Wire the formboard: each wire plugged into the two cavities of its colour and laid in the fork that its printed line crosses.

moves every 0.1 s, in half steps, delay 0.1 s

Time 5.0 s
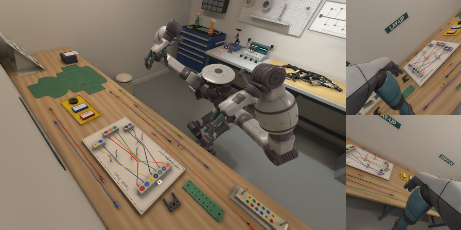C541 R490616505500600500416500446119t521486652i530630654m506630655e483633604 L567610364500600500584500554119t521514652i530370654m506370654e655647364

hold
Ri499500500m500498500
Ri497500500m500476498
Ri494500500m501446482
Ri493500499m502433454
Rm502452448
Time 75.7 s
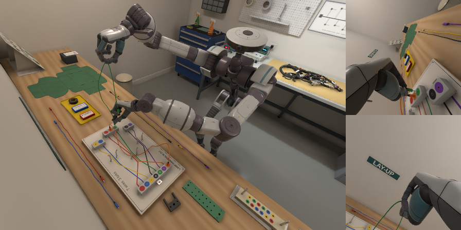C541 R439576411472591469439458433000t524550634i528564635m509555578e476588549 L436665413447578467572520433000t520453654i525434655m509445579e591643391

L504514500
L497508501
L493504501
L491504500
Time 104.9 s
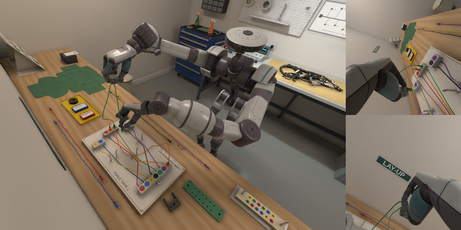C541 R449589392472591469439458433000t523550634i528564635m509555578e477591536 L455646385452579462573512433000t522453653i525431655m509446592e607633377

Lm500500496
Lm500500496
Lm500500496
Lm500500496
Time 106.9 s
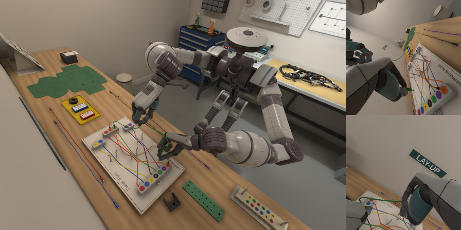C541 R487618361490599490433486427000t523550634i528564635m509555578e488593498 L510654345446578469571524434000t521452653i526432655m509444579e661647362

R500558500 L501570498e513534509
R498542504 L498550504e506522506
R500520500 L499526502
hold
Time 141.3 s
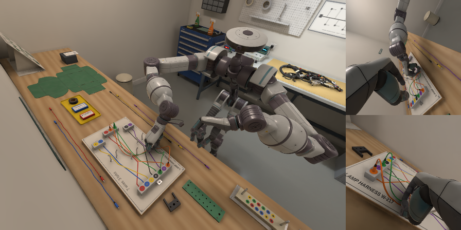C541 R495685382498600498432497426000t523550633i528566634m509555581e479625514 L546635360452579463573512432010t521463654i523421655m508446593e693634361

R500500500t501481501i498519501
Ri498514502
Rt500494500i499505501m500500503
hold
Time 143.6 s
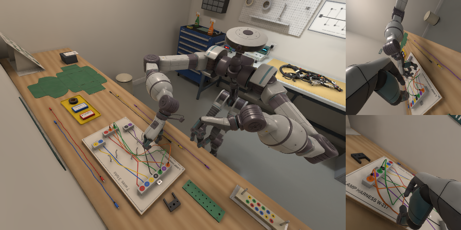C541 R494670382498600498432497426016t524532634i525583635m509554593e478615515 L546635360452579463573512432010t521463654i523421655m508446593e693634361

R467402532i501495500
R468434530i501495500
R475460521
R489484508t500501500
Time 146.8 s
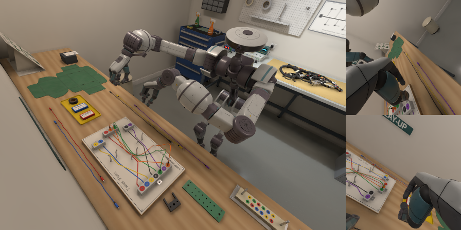C541 R438627452498600497432497426002t524542633i527575635m509554593e478605582 L475657446471591470574501432010t521463654i523421655m508445593e599635382

L495618504e513564505
L500596500
L503568499
L503542499
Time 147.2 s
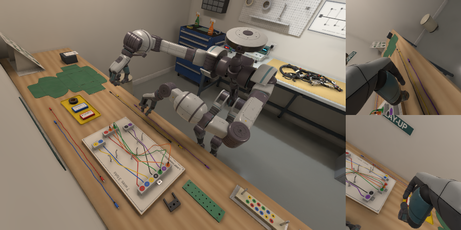C541 R438627452498600498432497426002t524542633i527575635m509554593e478606582 L475677447470591470573502432010t521463654i523421655m508445593e602646383

L500518500
hold
hold
L501500498
hold
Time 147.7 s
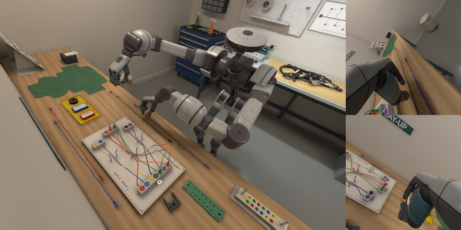C541 R438627452498600498432497426002t524542633i527575635m509554593e478606582 L475679447470590470573502432010t521463654i523421655m508445593e602648383

hold
hold
L498506499
L498518499
L498530499
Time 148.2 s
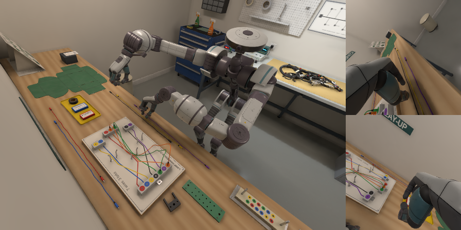C541 R438627452498600498432497426002t524542633i527575635m509554593e478606582 L475681447470591470573502432010t521463654i523421655m508445593e602649384

L496534498
L496532498
L498526499
L500518500
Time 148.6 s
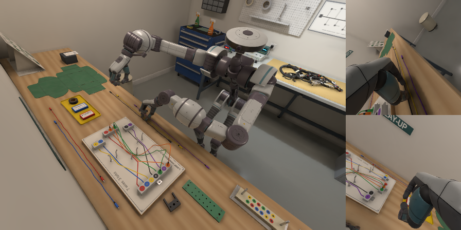C541 R438627452498600498432497426002t524542633i527575635m509554593e478606582 L474686446470590470573502432009t520463653i523421655m508445593e603652384

L500514500
L498510499
L499508497t502501500
hold
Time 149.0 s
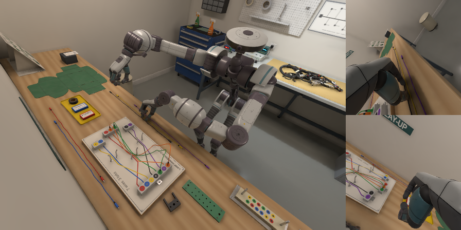C541 R438627452498600498432497426002t524542633i527575635m509554593e478606582 L474686446469590470573502432010t520463653i523421655m508445593e603652384

Lt503500500
Lt503500500i500499501
hold
Lt503500500
L496506495
L490506488t503500500
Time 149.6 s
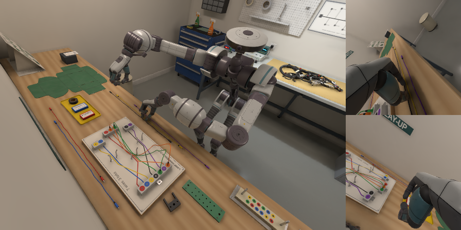C541 R438627452498600497432496426002t524542633i527575635m509554593e478606582 L474686446469590470573502432010t521463653i523421655m508446593e603652384

L486506484
L484506480
L486504484
Lt500502501
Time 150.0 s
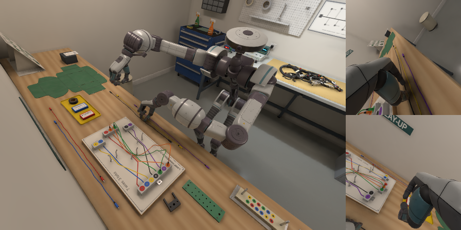C541 R438627452498600498432496426002t524542633i527575635m509554593e478606582 L472686443470591470573502432009t523462653i523420655m508446593e602651385

hold
Lt499502501
Li500500499
Lt499502500
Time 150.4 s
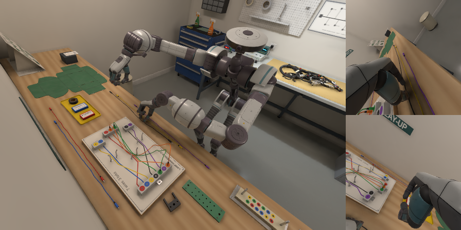C541 R438627452498600497432496426002t524542633i527575635m509554593e478606582 L471686443470590470573502432009t522462653i523421655m508445593e602651385

hold
Lt499503500
hold
L500502500
L502500501t500500501
L504494505t501492498i501507498m500500498
L504488505t502484496i502514496m500501496
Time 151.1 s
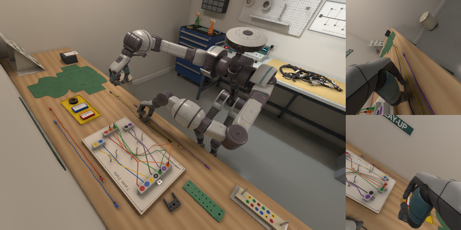C541 R438627452498600498432497426002t524542633i527575635m509554593e478606582 L472686443470591470573502432008t521462653i524422654m508445592e602651385

L503478504t500501500i499499501m500500501
L502470501m500500502
L500448500
L500418500
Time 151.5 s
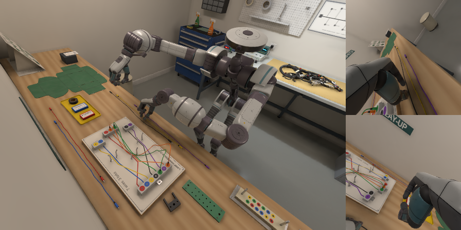C541 R438627452498600498432497426002t524542633i527575635m509554593e478606582 L472680444470591470573502432008t521462653i523422655m508446593e602648384

L500392500i500499500e483434493
L503378499
L509376487
L522382467499500502500
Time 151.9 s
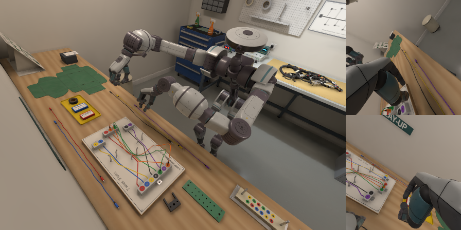C541 R438627452498600498432497426002t524542633i527575635m509554593e478605582 L473656443470590470573502432010t521463653i523421655m508446593e599635382

L538404437498500504500
L556434412497500505500e569472451
L565464394499500506500e591492444
L570482390498500508500e601506447
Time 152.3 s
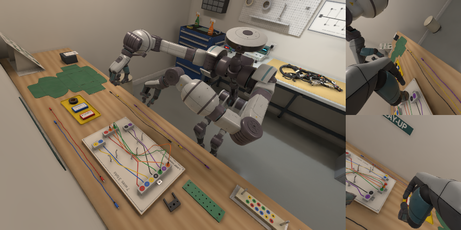C541 R438627452498600497432497426002t524542633i527575635m509554593e478606582 L483640427466589469573504432010t521463653i523421655m508446593e612629373

L569492387498498508500e605512452
L568494389496498507500
L570494390496500507500
R500500500 L570494390496500507500
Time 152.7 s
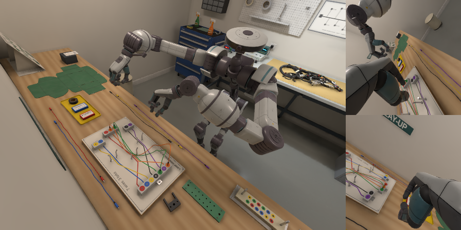C541 R438627452498600497432496426002t524542633i527575635m509554593e478606582 L497638404461586466573507432010t521463653i523421655m508446593e633632364

R505506498t500497500i500503500 L571494388498498508500
R516518495501500498500 L569494387498498508500e602504479
R534538491505502496500 L570492390496500507500
R554562484507502495500 L569494392496500507500
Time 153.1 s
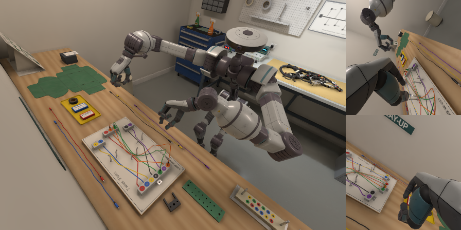C541 R442631451499600498432498427006t524539633i527577635m509554593e477607582 L512637380456582464573510432010t521463653i523421655m508446593e655634360

R571582477508500493500 L563496400497500505500
R581594475508500493500 L552496415499498506500
R580602477508502493500e494518481 L538496437
R575610479506502492500e494522481 L524496459
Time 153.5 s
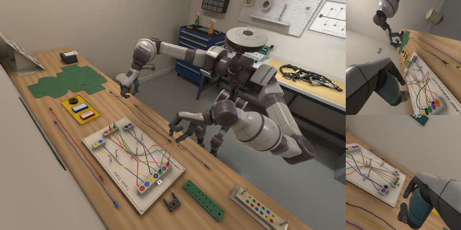C541 R458650447503600504431505427006t524539633i527578635m509554593e476611579 L523636362452580464573513432010t521463653i523421655m509446593e669636359

R560616482506500494500e494530481 L514498478497500501500
R542626489506500494500e496538486 L505502491
R527618492e498536487
R514602496e499530493
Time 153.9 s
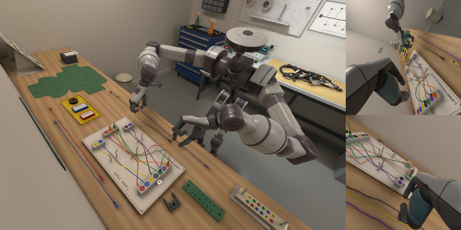C541 R467674444507599508431511428006t524539633i527578635m509554593e475617575 L525635359452579463573512432010t521463653i523421655m509446593e671636359

R505580498
R501550498
R500528500
hold
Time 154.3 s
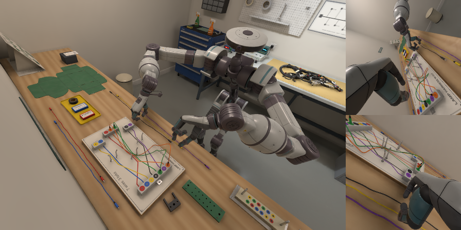C541 R468687444507599508431511428006t524539633i527578635m509554593e475622574 L525635359452579463573512432010t521463653i523421655m509446593e671636359

R499502502
hold
hold
hold
R500506500
